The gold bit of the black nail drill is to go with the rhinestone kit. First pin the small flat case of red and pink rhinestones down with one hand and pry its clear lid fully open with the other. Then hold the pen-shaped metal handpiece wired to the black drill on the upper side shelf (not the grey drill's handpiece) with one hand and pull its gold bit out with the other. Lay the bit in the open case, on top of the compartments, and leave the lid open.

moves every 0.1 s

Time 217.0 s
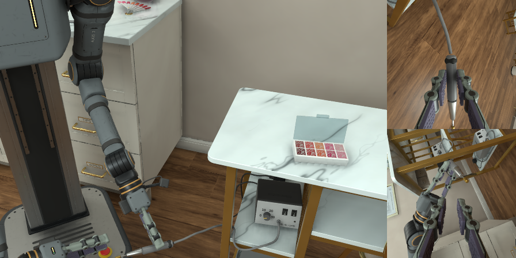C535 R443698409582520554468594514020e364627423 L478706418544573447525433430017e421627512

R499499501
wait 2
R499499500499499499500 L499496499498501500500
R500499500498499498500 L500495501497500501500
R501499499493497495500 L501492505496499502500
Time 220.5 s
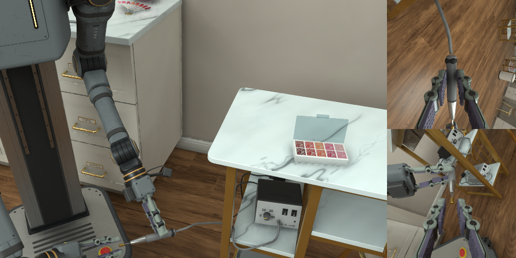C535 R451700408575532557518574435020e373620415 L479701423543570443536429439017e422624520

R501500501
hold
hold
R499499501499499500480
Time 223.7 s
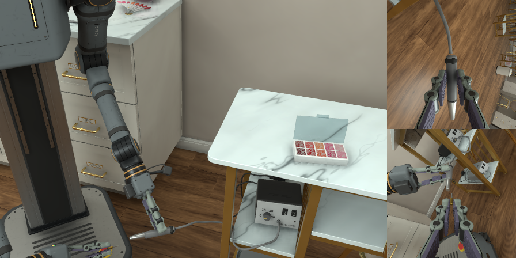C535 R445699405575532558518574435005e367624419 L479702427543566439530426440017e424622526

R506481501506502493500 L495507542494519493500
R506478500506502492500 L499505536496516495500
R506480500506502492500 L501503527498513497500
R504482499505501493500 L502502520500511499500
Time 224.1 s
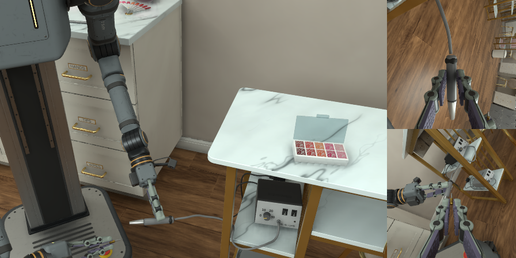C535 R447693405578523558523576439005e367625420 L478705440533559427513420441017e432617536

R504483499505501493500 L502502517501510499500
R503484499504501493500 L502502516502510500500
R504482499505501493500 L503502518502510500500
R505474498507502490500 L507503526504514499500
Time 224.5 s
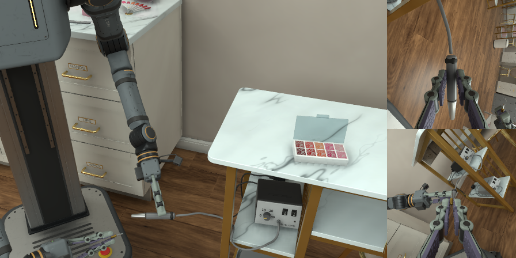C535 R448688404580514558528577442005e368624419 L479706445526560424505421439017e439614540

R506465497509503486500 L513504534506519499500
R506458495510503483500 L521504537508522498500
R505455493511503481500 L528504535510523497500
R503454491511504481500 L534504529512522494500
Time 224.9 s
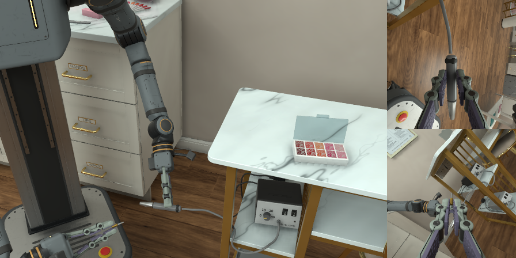C535 R451677403583496556538577449005e368624419 L485707456510565425490426434017e454608545

R500455490511504480500 L539503522512520492500
R497454489510504480500 L543503514512518489500
R495455488510504479500 L546503509512517486500
R493455487509504479500 L548503503512517483500
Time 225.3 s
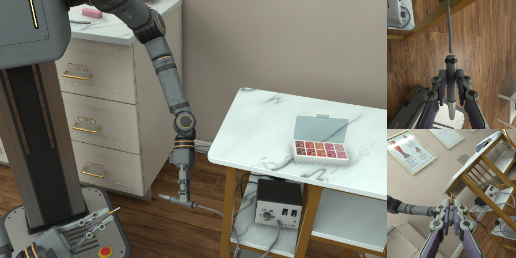C535 R451664400582475551551573454005e368624419 L496709461502573432471435430017e468605543

R492458486509504480500 L548504502512517481500
R491464488507504482500 L546505500512518479500
R492472490506503486500 L543505500512518476500
R494482494503502491500 L539505501512519475500
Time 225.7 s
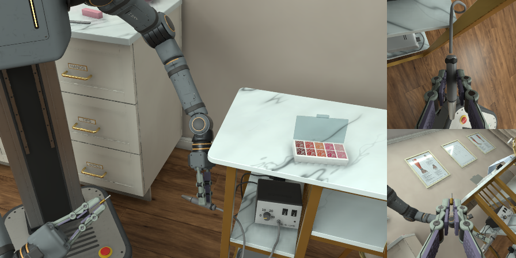C535 R449652395577455545563565457005e369624419 L511711461505581441445453431017e474606538

R496490497502501495500 L535504501512520474500
R498495500 L530503502512521474500
L526501503512521474500
L523499503511521474500
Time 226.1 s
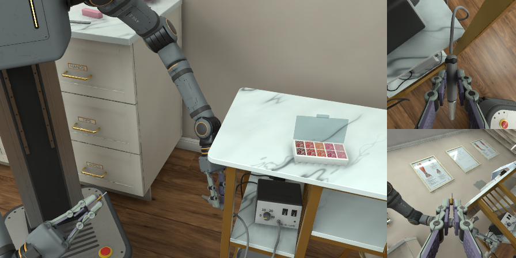C535 R448649394575449542566562458005e369624419 L524713461518585450418485444017e475608535

L520497503511522475500
L517496503512523475500
L516495503512523476500
L515496502513523477500
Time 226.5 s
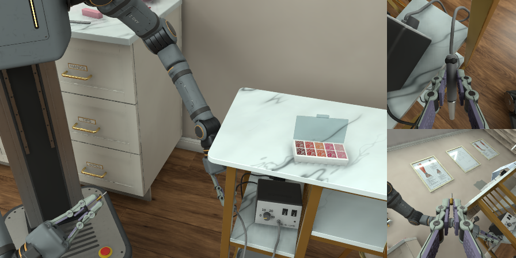C535 R448649394575449542566562458005e369624419 L529712462528584454408511464017e475609535

L514497501514523478500
L514498501515522480500
L513499501515520482500
L511500501512515486500
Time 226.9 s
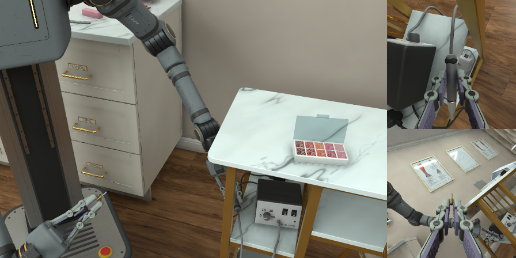C535 R448649394575449542566562458005e369624419 L535712463538583459408539494017e474610533

L507500501509510491500
L503499501505505495500
hold
L500498500
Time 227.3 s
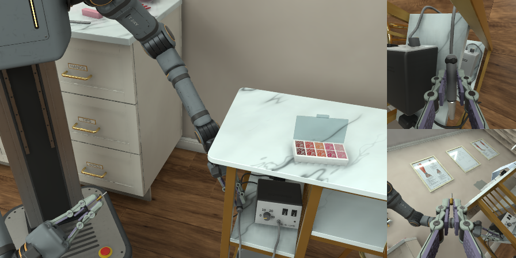C535 R448649394575449542566562458005e369624419 L537712463541583462412546505017e474611532

hold
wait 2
L500499499500502499500
L502500498501504499500
L505502496503508498500
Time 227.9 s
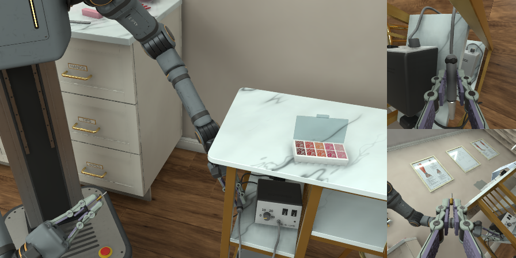C535 R448649394575449542566562458005e369624419 L537712462541583462412547507017e474612532

L508503494504511498500
L509504493505513498500
L508504493505512498500
L506505495504510499500
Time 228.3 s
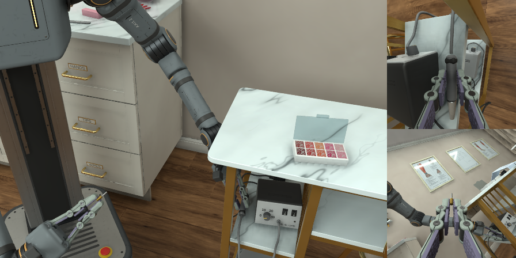C535 R448649394575449542566562458005e369624419 L540714460538584461415548521017e475614528

L504505496502507500500
L503504498501504501500
L501502499501502501510
hold
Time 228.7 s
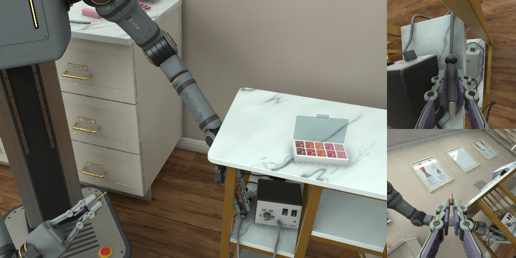C535 R448649394575449542566562458005e369624419 L541716459535585460416547527018e476615525

L500501500
hold
hold
hold
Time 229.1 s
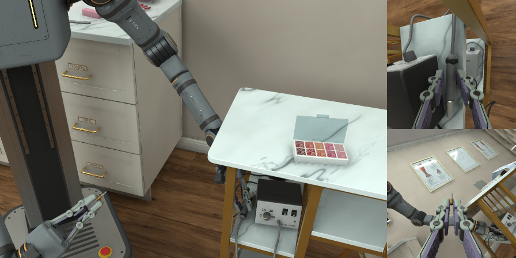C535 R448649394575449542566562458005e369624419 L541716459534585460416547528027e476615525

hold
hold
L499499501
L499497502499500499500
L497494504499500497500
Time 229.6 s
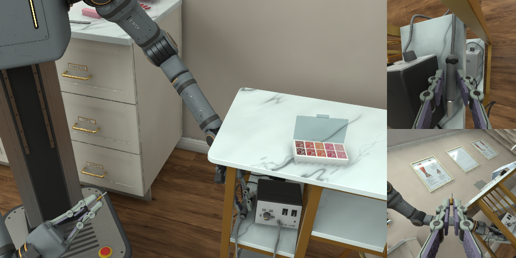C535 R448649394575449542566562458005e369624419 L541716459535585460416547528027e476615525

L494491506498500496500
L489489507498500495500
L484489507498500495500
L476489505499503495500
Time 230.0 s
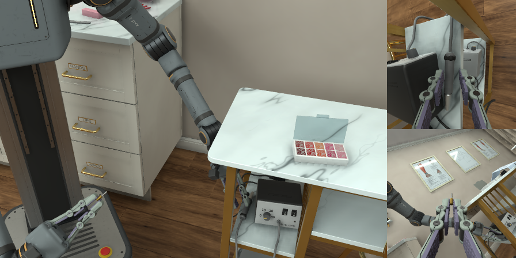C535 R448649394575449542566562458005e369624419 L538713461538583459419551527028e475612530

L468489501500507496500
L458487492502515497500
R499499500 L450484483503524498500
L445480473504531499500
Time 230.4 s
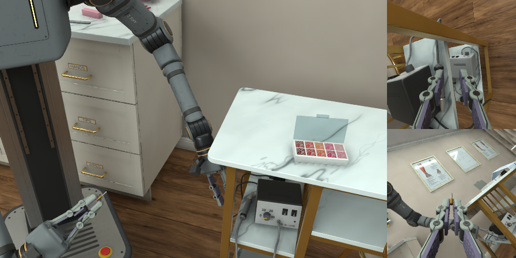C535 R448649394575449542566562458005e369624419 L525709459535582454427554541028e472609536

L443477465504536500500
L443473459502539500500
L444468454500541499490
L446463451498543497500
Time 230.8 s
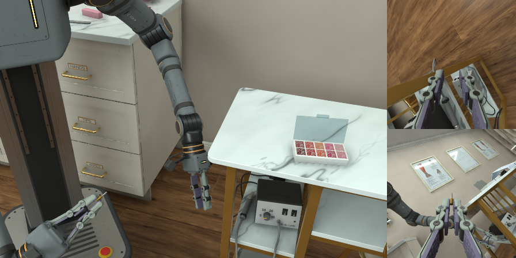C535 R448649394575449542566562458005e369623418 L507701447515583446451554569028e472607539

L448459449496545495500
L451454449494546493500
L452451449491548492500
L454447451489549490500
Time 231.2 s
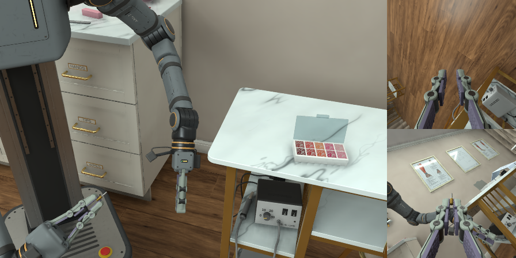C535 R448649394575449542566562458005e369623419 L491687431493579439493560579018e474608537

L456445453487550489500
L459442456484550488500
L461441458482549488500
L462438461478548487500
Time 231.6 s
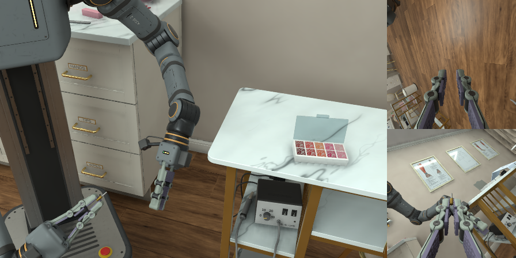C535 R448649394575449542566562458005e369624419 L480672419472573437535568564018e477610531

L462437462475547488500
L462435463471544488500
L463436464469540490500
L466442468470533492500
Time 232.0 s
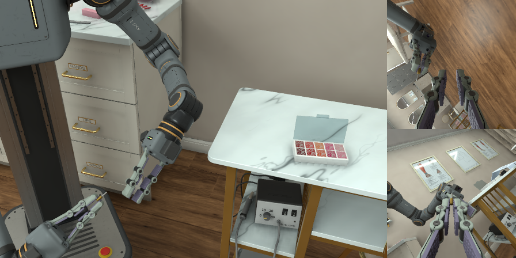C535 R448649394575449542566562458005e369624419 L467650406448558437567573512018e477616522

L471451474474525494500
L480467483481516496500
L488480490489509498500
hold
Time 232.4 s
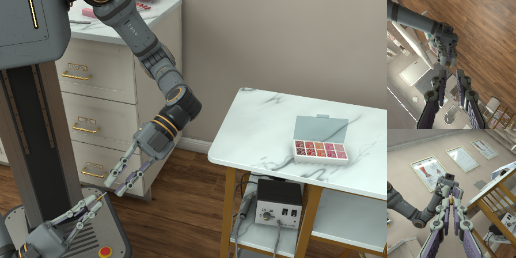C535 R448649394575449542566562458005e369624419 L460640400439548437570570485018e475621515

L497496498498502500500
L499498500
hold
hold
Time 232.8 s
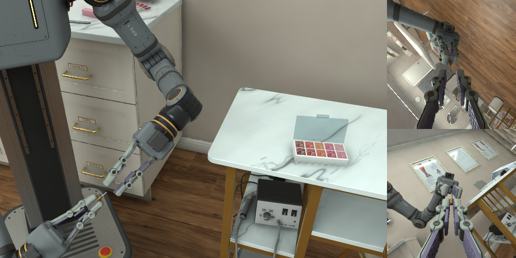C535 R448649394575449542566562458005e369624419 L460639400438547437570570483018e474621514

hold
L497500500
L494502500
L491504500500500501500
L489506500
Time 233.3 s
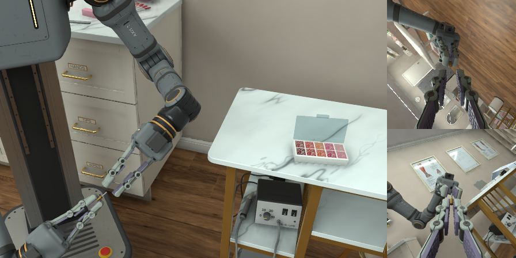C535 R448649394575449542566562458005e369624419 L459640400438547437569570483018e473622514

L489506500
L490506500
L492505500
L494503500
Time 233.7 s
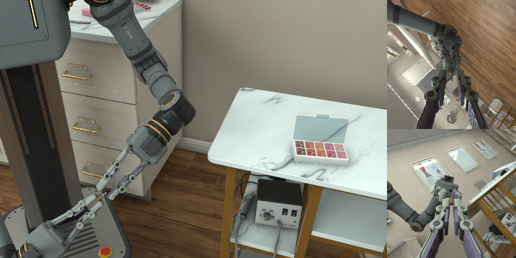C535 R448649394575449542566562458005e369624419 L456642400437546437569571483018e468624513

hold
L498500500
hold
hold
hold
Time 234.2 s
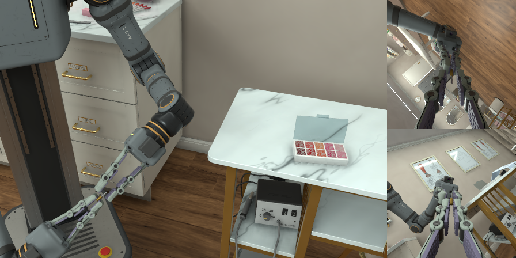C535 R448649394575449542566562458005e369624419 L455643400437546437569571483018e467625513

hold
hold
hold
L499499501500500500482
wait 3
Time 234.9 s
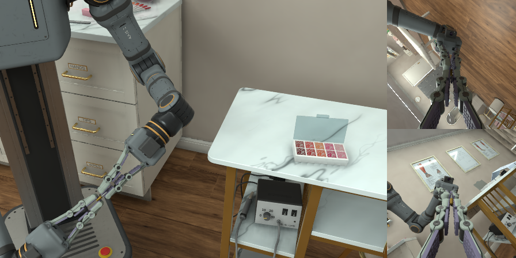C535 R448649394575449542566562458005e369624419 L455643400437546437569571483002e467625513

L499499500
hold
hold
hold
R499499501500500500518
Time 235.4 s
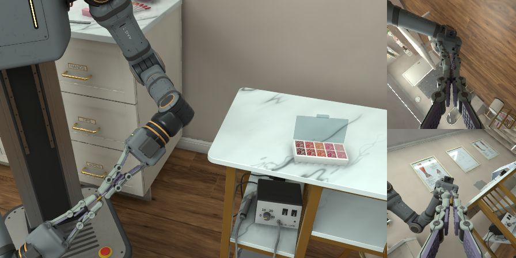C535 R448649394575449542566562458005e369624419 L455643400437546437569571483001e467625513

hold
hold
hold
hold
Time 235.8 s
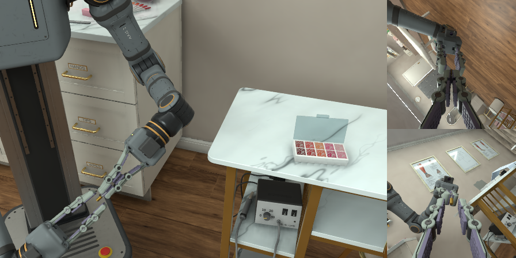C535 R448649394575449542566562458024e369624419 L455643399437546437569571483001e467625513

hold
R498499500
R496500499
R492502496
R486505493
R483507491
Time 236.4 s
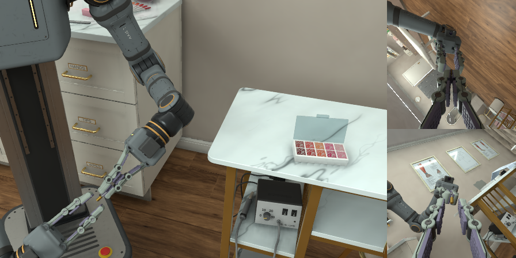C535 R446650393575449542566562458024e368623417 L455643400437546437569571483001e467625513

R484507492
R488504494
hold
hold
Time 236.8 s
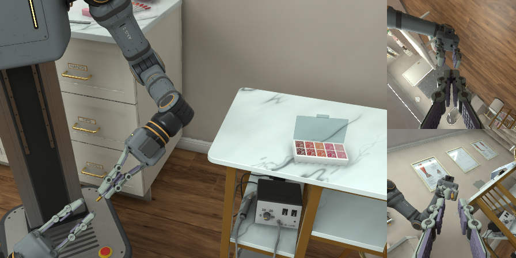C535 R442652391575449542566562458024e368621412 L455643399437546437569571483001e467625513

hold
hold
L506499502499502495500
L514499503499505488500
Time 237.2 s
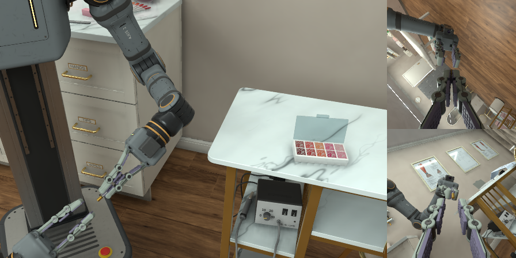C535 R442652391575449542566562458024e368621412 L456643400438547438570569482001e467625513

L528499507499510476500
L540500509500514466500
L552499513501517458500
L560498515502519454500
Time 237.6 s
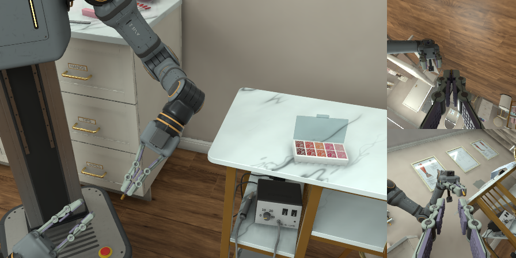C535 R442652391575449542566562458024e368621412 L469643402450568446587540470001e477620511

L566495518503520452500
L570493519504521451500
L573491521506522451500
L575490523509522452500
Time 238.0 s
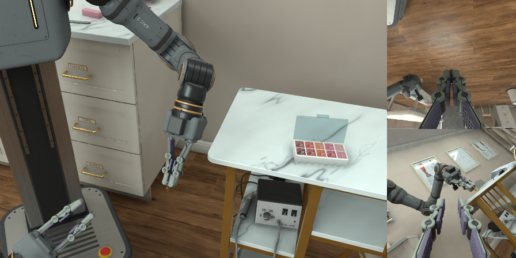C535 R442652391575449542566562458024e368621412 L492641408480588457586494449001e489612510

L576487524511522452500
L577486526513522453500
L578483527516522454500
L578481528518522455500
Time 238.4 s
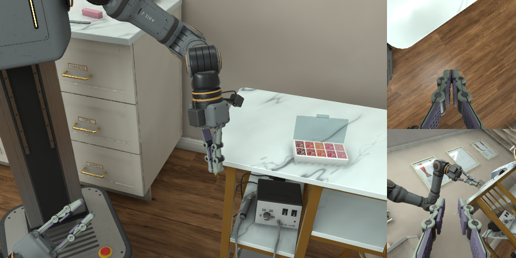C535 R442652391575449542566562458024e368621412 L517637415518593469559464428001e496604511

L578479529520521456500
L577477530522520457500
L576477531525519458500
L575479532527518460500
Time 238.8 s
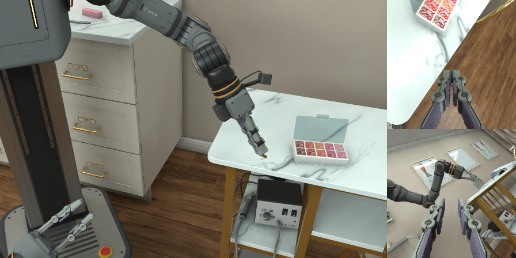C535 R442652391575449542566562458024e368621412 L542631423554582481523464410001e500598513

L574485533530517462500
L570493533530517465500
L559501531528514472500
L545506526523511479500
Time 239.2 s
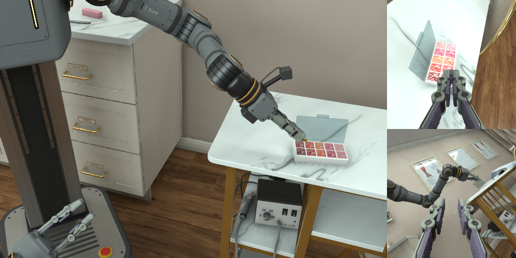C535 R442652391575449542566562458024e368621412 L564629433578561492498490401001e500596516

L527506518515507487500
L514504510509504493500
L505502505504502496500
hold
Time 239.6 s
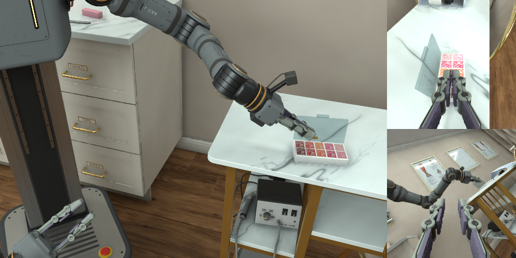C535 R442652391575449542566562458024e368621412 L569631436583555494493501400001e499597517

hold
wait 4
L498498501
hold
hold
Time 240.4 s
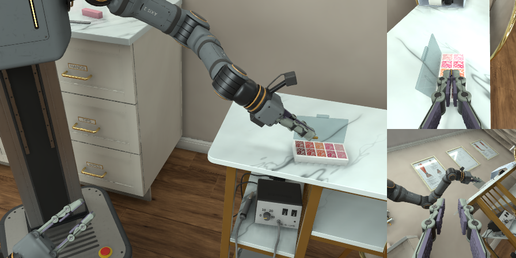C535 R442652391575449542566562458024e368621412 L569631436584555494492501400001e499597518

hold
L500501500
L502504500
L504510499499501501500
L505514498
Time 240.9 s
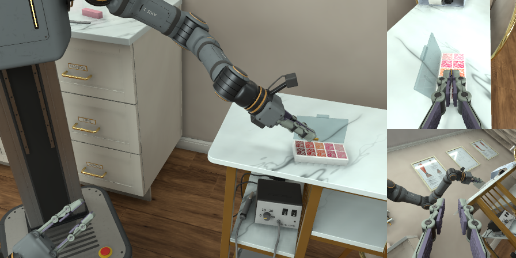C535 R442652391575449542566562458024e368621412 L570632436583555494492501400001e498599517

L505515498
L504514499
L502510500
L500506500
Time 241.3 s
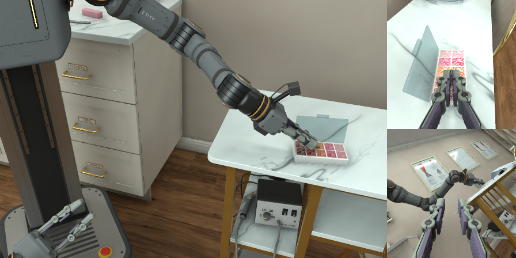C535 R442652391575449542566562458024e368621412 L572637435583555493492500400001e496603515

hold
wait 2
L499499501
hold
hold
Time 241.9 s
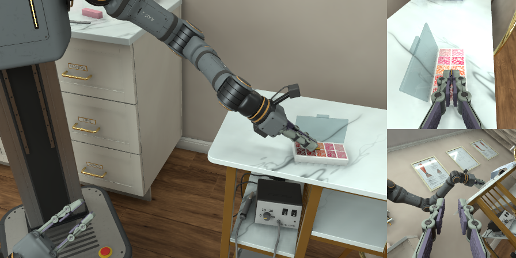C535 R442652391575449542566562458024e368621412 L572638435583555493492500400001e495604515

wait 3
L499498500500500500511
hold
hold
L499499501
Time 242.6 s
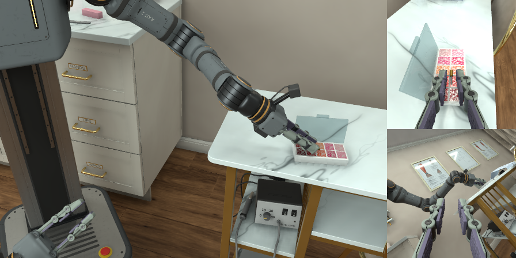C535 R442652391575449542566562458024e368621412 L572638435583555493492500400017e495604515

hold
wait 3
L498497501
L497494501
L493489501
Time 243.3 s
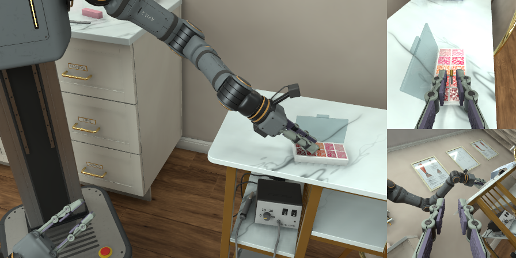C535 R442652391575449542566562458024e368621412 L572638435583555493492500400017e496603515

L486484501
L473479502
L461476503
L451474503
